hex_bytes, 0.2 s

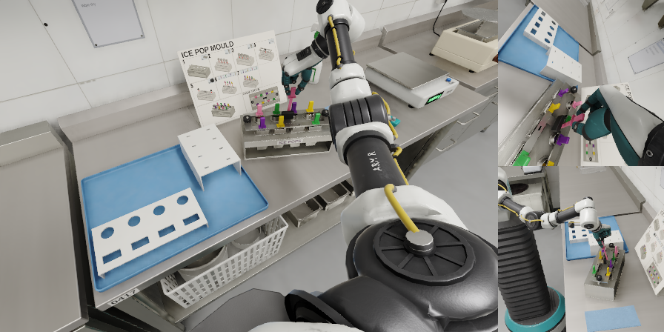R 134 420 676, -3 98 19, -99 -1 -10, 5, tips 15 30 125, 16 57 126, 7 44 68, -10 42 60, -22 40 54. Base. Head -37 49. Camera 1556, 0 75 66, 100 0 0

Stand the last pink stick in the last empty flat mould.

8257927378028337FEFFF80080080080080080080080E7F3800800800800800800800800800800800
